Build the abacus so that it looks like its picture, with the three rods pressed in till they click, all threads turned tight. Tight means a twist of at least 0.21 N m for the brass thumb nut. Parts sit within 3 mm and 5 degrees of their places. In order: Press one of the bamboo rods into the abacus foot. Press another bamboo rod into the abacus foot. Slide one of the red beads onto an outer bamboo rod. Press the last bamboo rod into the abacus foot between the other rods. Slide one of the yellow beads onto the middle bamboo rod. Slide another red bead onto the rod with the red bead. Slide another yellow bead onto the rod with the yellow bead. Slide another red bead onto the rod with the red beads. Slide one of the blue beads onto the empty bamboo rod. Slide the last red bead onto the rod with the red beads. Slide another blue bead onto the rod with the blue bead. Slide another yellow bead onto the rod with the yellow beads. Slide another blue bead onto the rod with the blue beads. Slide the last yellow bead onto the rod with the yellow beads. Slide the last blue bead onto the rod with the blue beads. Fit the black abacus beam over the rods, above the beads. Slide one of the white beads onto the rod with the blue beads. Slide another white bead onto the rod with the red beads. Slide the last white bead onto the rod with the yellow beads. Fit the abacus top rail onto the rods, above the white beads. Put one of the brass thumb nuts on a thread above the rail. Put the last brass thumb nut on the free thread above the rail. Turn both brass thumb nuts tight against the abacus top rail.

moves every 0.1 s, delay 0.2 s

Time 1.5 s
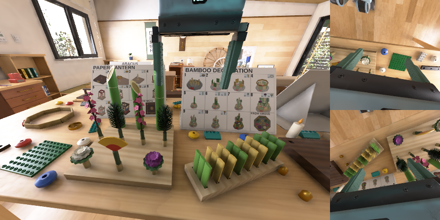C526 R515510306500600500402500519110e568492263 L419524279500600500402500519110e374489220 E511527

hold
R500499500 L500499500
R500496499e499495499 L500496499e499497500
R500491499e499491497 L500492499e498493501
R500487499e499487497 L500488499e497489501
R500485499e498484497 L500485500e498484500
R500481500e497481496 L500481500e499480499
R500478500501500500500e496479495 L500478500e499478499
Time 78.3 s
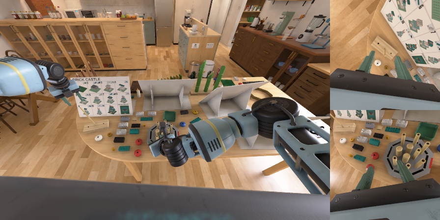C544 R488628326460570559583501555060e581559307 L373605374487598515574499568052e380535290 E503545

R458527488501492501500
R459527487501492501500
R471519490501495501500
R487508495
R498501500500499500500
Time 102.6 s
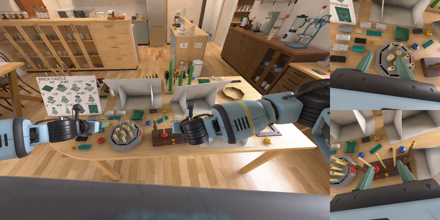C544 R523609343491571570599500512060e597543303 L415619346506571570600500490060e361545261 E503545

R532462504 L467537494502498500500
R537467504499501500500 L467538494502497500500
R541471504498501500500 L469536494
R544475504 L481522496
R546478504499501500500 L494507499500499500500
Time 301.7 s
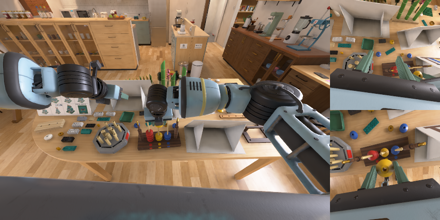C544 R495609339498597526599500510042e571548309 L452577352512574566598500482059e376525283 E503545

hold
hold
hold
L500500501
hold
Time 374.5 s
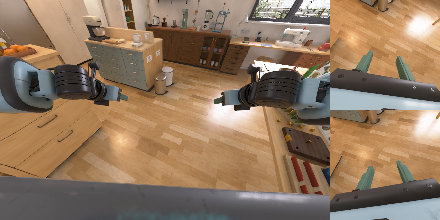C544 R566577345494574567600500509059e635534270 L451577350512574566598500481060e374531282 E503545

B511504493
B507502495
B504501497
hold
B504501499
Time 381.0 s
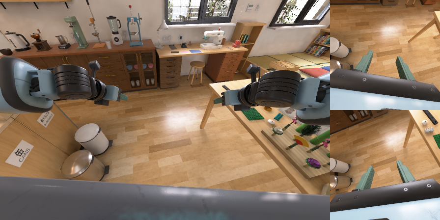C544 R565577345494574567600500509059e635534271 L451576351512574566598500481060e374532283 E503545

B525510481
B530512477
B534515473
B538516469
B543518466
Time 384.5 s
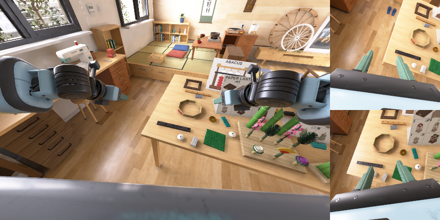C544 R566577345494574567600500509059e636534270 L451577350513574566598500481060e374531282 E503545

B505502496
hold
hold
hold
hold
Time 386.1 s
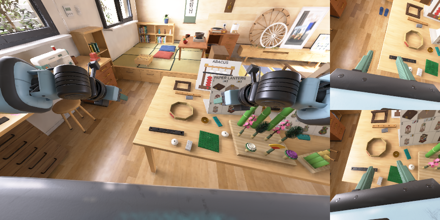C544 R566577345494574567600500509059e636534270 L451576351513574566598500481060e375532288 E503545

B531502442
B524502454
B516502469
B507501485
hold
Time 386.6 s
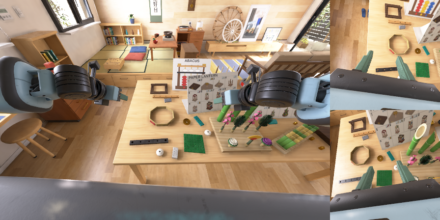C544 R565577345494574567600501509059e635534270 L451577350512574566598500481060e374531282 E503545

hold
hold
hold
hold
hold
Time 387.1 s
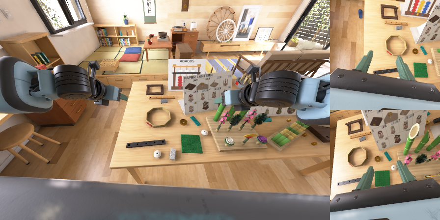C544 R566577345494574567600500509059e635534271 L451576351512574566598500481060e374532283 E503545

hold
R501516504499510501500 L504515498496489497490
R502533509498520501500 L509530496492478493500
R502541512497524502500 L511538496491474491500
R502538511498524502500 L511536496491474492500
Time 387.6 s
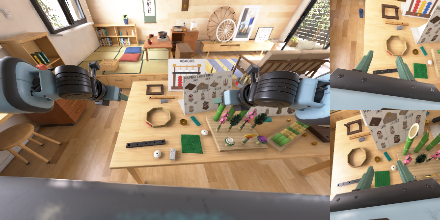C544 R566579346497574567600501503059e634535273 L452579350510575565599498487053e375532285 E503545

R502538509498524501500 L511536494491473492500
R502539508498524501500 L511535493491473492500
R502539509498524502500 L511535493491474491500
R501539509498524502500e474518522 L512536494491474491500e522516516
R501538508498524501500 L512536493491474492500
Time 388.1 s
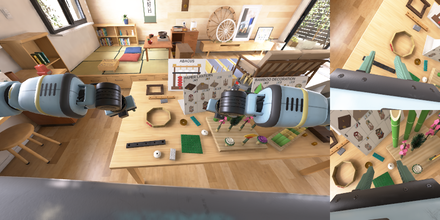C544 R567601351523578558591503460059e622544287 L458598347493585552592485537050e388540298 E503545

R500538507497523501500 L512535493491474492500
R500539507497523502500 L513535493491474491500
R500538507498524502500 L513535493491474491500
R500539507498524502500 L513536493491474492500
R500538508498523502500 L514535493491474492500
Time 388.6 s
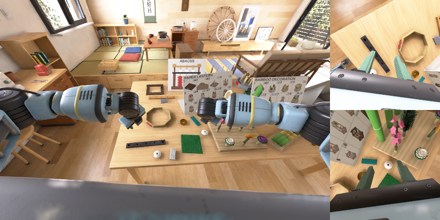C544 R568622356543581539565502424059e607556297 L464618344488594531560482578050e398550304 E503545

R500538508498523502500 L514535493491474491500
R499536507498522502500 L514534494491474491500
R499523503498514501500 L514535493491474491500e511522498
L514533494492476492500
L509520496495485495500
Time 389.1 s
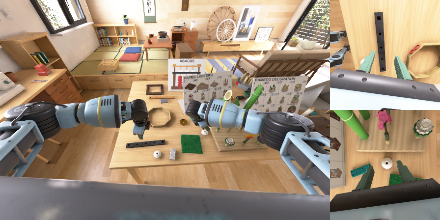C544 R568642360553584514526500403059e590570301 L472637340493599509513492599050e406564305 E503545

hold
hold
hold
hold
hold
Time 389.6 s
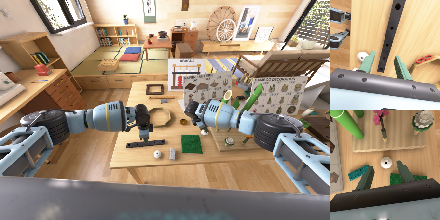C544 R568644360553584512522500402059e588571302 L476646338500600499489501599050e409570305 E503545

hold
R499500501
hold
R499500500
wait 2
R510520501 L496515501
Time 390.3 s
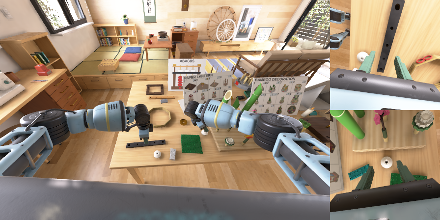C544 R567644360553584512522500403059e588571302 L476646338500600500489500599050e409570305 E503545

R518540503501500500500 L492530503501500500500
R517547502e491520495 L493535502
R510537502501500500460 L496529502
R504521501500500500460 L497525501
R501509499500500500460 L498522500
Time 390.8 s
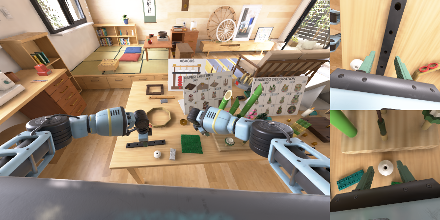C544 R573659361553584512522500402059e585577300 L473657339500600500489500599050e409575303 E503545

R500500500500500500460 L500512500
R501501500500499500490
R500500500500500500490
R500500500500500500490 L500501500500500500460
L500501500500500500460
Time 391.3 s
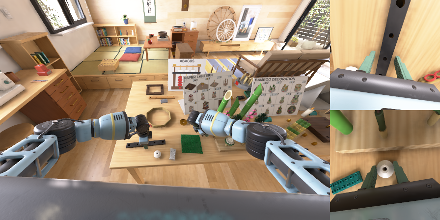C544 R574663361553584512522500403041e583579299 L473664340500600500489500599050e412579302 E503545

L500500500500500500460
L500499500500500500467
hold
hold
L500500500
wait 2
R500479499 L499479500
R500458499500499500500 L498457500500501500500e486477505
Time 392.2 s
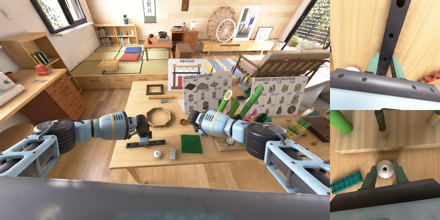C544 R574663361553584512522500403041e583579299 L473664339500600500489500599029e412579302 E503545

R500449498501491499500 L492447503503506501500e481469505
R498455494501483499500 L485452503504510502500
R497456493502478498500 L479453505506513503500
R496455494502476498500 L478451506507514503500
R495456493502476498500e530470492 L477452506506514503500
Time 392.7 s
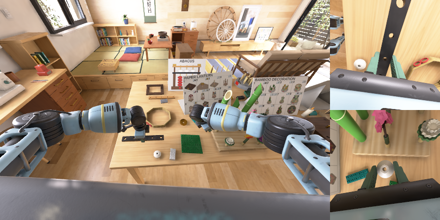C544 R573644360552583520535501406041e596569299 L469645340499600504497496600029e404569303 E503545

R495457493502476498500e528470490 L478453506506514503500
R495456493502476498500e527472488 L478453506507514503500
R495456492502476498500e526474485 L478453506507514503500
R494457492502476498500e525475483 L477454505506514503500
R494457492503476499500e524475481 L478452506507514503500
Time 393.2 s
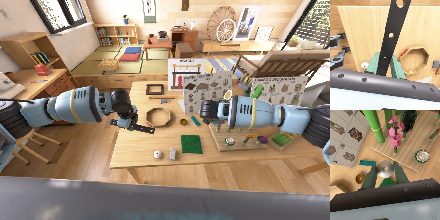C544 R571623356541580543569503428041e612554294 L458622343497599517521484596029e390554299 E503545

R494458491502476499500 L478453506507514503500
R494458491502476498500 L479453505507514503500
R493456492502476498500 L478452505507514502500
R493457491502476498500 L478453506506513502500
R493456490502476498500 L478453506506513503500
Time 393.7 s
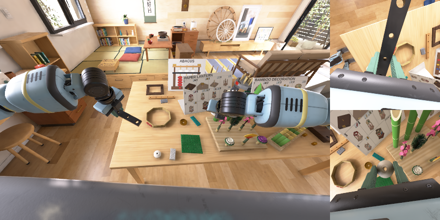C544 R567597351518577561595502470041e625541284 L445594346498595532549473583029e379543290 E503545

R494460491502477499500 L480456505507513503500e487484482
R496475494502486500500 L488473503504508502500
R499492498501495500500 L496490501
L500499501500500500500
hold
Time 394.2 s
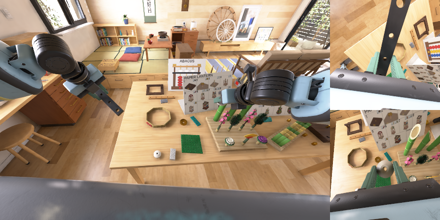C544 R564577347494574567600500509041e634534273 L435572349502591542567468566029e372535281 E503545

L500500500
hold
B500499498
B502497492
B504493483
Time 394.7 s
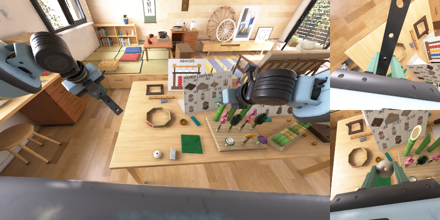C544 R564576347494574567600500509041e634534272 L435571349502591542567468566029e372535281 E503545

B507488473
B509484464
B511481456
B512478448
B513475440
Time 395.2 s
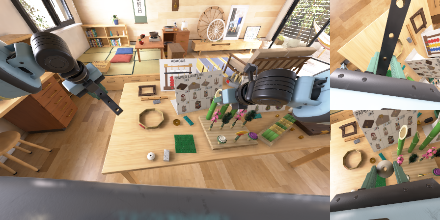C544 R564576347494574567600500509041e634534272 L435572349502591542567468566029e372535281 E503545

B514472434
B516469429
B517468425
B518466422
B518465420
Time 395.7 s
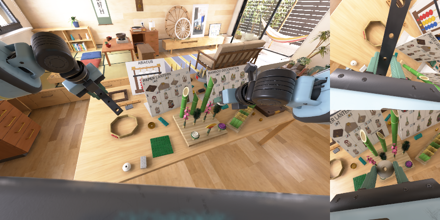C544 R564576347494574567600500509041e634534272 L435572349502591542567468566029e372535281 E503545

B518465418
B517465417
B517465418
B518465420
B517467424
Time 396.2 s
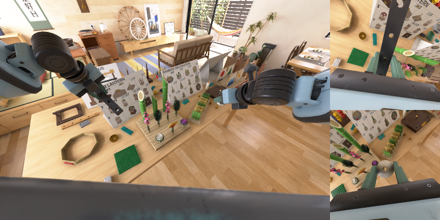C544 R564577347494574567600500509041e634534272 L435572349502591542567468567029e372535280 E503545

L500500500 B516469428
B515471432
B514474439
B513477445
B511480452
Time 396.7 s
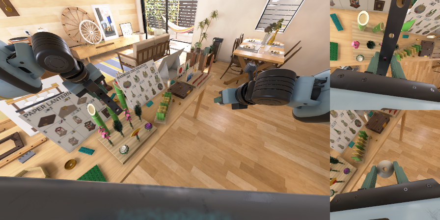C544 R564577347494574567600500509041e634534272 L435572349502591542567468567029e372535280 E503545

B509483460
B507487470
B505491478
B503495488
B502498496
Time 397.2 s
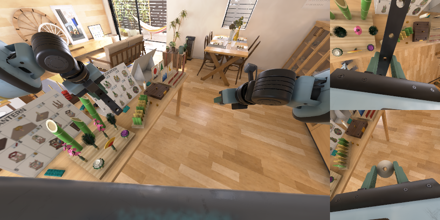C544 R564577347494574567600500509041e634534272 L435572349502591542567468567029e372535280 E503545

B503499500
B506498499
B511496499
B515493498
B519492498
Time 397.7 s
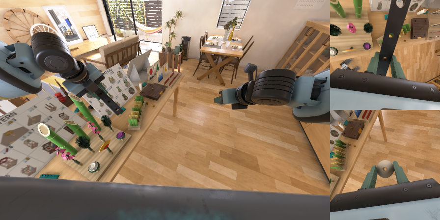C544 R564576347494574567600500509041e634534273 L435572349502591542567468566029e372535281 E503545

B522490498
B526489497
B529488497
B533486497
B537484496
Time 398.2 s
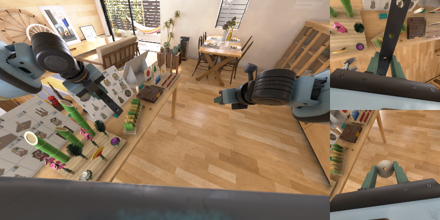C544 R564576347494574567600500509041e634534273 L435572349502591542567468566029e372535281 E503545

B540483496
B542482496
B546481495
B549479495
B552478495
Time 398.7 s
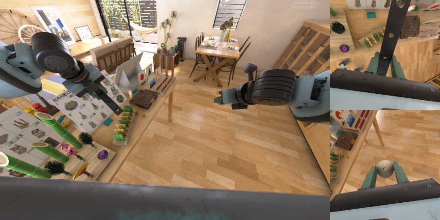C544 R564577347494574567600500509041e635534274 L435572349502591542567468566029e373535283 E503545

B554477494
B556476494
B559475494
B561474494
B562473493
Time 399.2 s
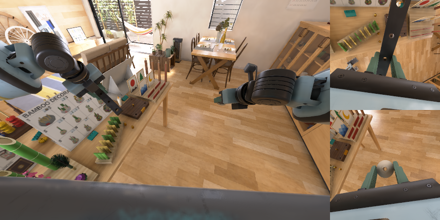C544 R564577347494574567600500509041e634534272 L435572349502591542567468566029e372535281 E503545

B565472493
B566472493
B567472494
B568471493
B569470493
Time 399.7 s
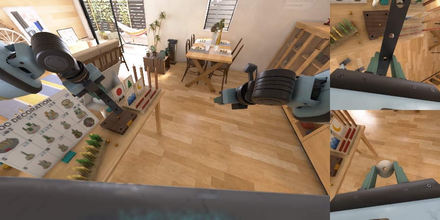C544 R564577347494574567600500509041e634534272 L435572349502591542567468566029e372535281 E503545

B570470493
B570470493
B571470493
B570470493
B569470493
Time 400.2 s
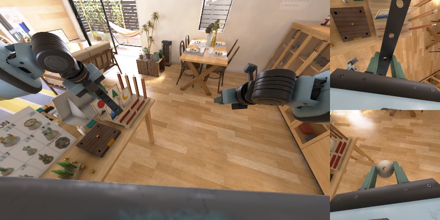C544 R564577347494574567600500509041e634534272 L435572349502591542567468566029e372535281 E503545

B570470492
B569470492
B568471493
B567471494
B566472494
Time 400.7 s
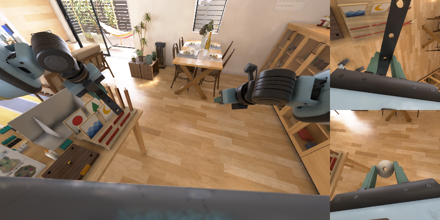C544 R564577347494574567600500509041e634534272 L435572349502591542567468566029e372535280 E503545

B564473493
B563474493
B561474494
B559475494
B556476494
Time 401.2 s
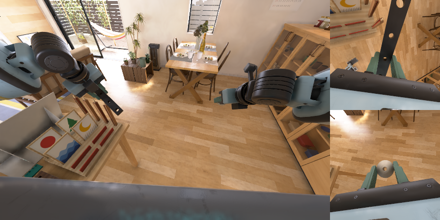C544 R564577347494574567600500509041e634534272 L435572349502591542567468566029e372535281 E503545

B554477494
B551478495
B548479495
B546480495
B542482496
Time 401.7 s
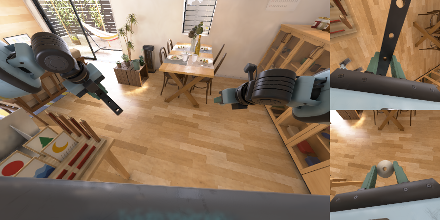C544 R564577347494574567600500509041e634534272 L435572349502591542567468567029e372535280 E503545

B539484496
B536485496
B532486497
B528488498
B525490498
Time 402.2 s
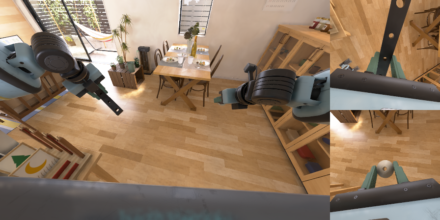C544 R564577347494574567600500509041e634534272 L435572349502591542567468567029e372535280 E503545

B522491497
B518492498
B514494499
B510496499
B506498499
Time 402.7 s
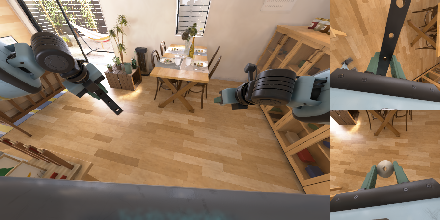C544 R564577347494574567600500509041e634534272 L435572349502591542567468567029e372535280 E503545

hold
B503499503
B508497509
B515495515
B522493520
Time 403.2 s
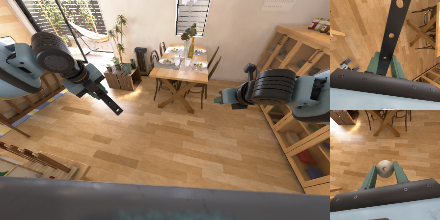C544 R564576347494574567600500509041e634534273 L435572349502591542567468566029e372535281 E503545

B528491525
B533490531
B537489537
B542488541
B547486546
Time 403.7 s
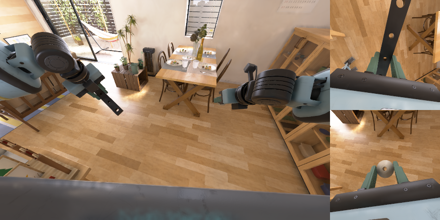C544 R564577347494574567600500509041e634534272 L435572349502591542567468566029e372535281 E503545

B552485550
B556484554
B560484557
B563483560
B565482563
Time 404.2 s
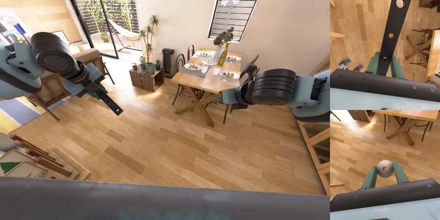C544 R564577347494574567600500509041e634534272 L435571349502591542567468566029e372535281 E503545

B568482566
B570482567
B571481568
B571481568
B572481569
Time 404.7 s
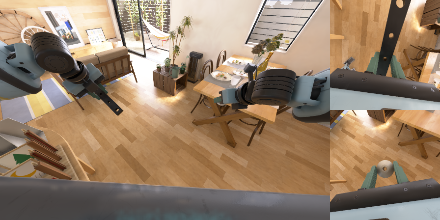C544 R564577347494574567600500509041e634534273 L435571349502591542567468566029e372535281 E503545

B571481568
B571481568
B568482566
B567482565
B564482562
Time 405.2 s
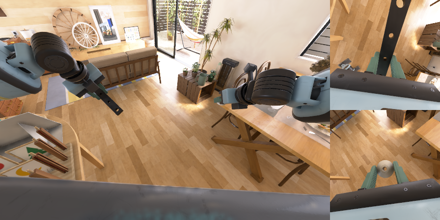C544 R564577347494574567600500509041e634534272 L435572349502591542567468566029e372535280 E503545

B562483560
B559484557
B554485552
B551485549
B546486545
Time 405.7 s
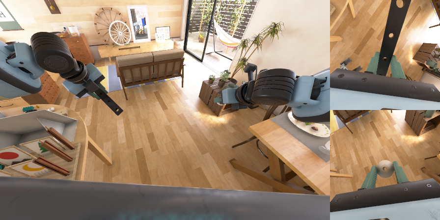C544 R564577347494574567600500509041e634534272 L435572349502591542567468566029e371535280 E503545

B541488540
B536490535
B531491530
B525492524
B519493519
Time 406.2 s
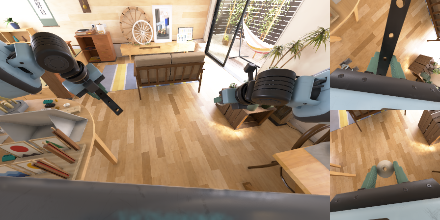C544 R564577347494574567600500509041e634534272 L435572349502591542567468566029e372535280 E503545

B513495513
B507498507
B503499503
B504499502
R500499499 B508498504
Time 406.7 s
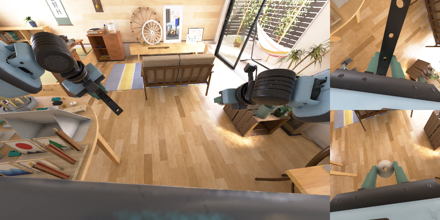C544 R564577347494574567600500509041e634534272 L435572349502591542567468567029e372535280 E503545

B512497507
B517495510
B521494512
B525493515
B529493518
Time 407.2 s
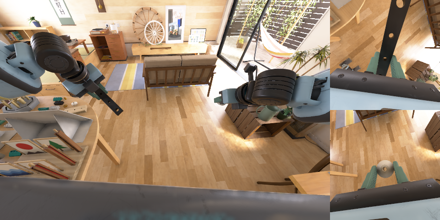C544 R564576347494574567600500509041e634534272 L435572349502591542567468566029e372535281 E503545

B533492520
B538491522
B541489524
B545488526
B548488528
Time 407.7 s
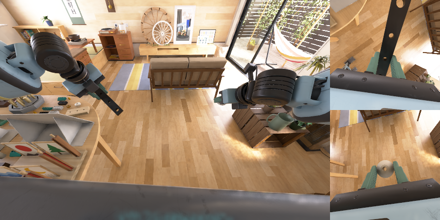C544 R564576347494574567600500509041e634534272 L435572349502591542567468566029e372535281 E503545

B551488530
B554487532
B557486534
B560485536
B563485537
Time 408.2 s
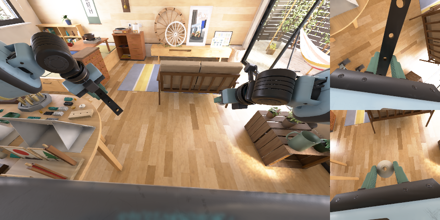C544 R564576347494574567600500509041e634534272 L435571349502591542567468566029e372535281 E503545

B565484538
B567484539
B569484541
B570484541
B571483542
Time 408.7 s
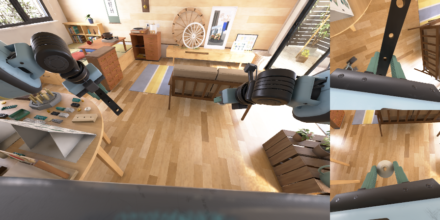C544 R564576347494574567600500509041e634534278 L435571349502591542567468566029e372535282 E503545

B572483543
B574483544
B574482543
B575482544
B574483543
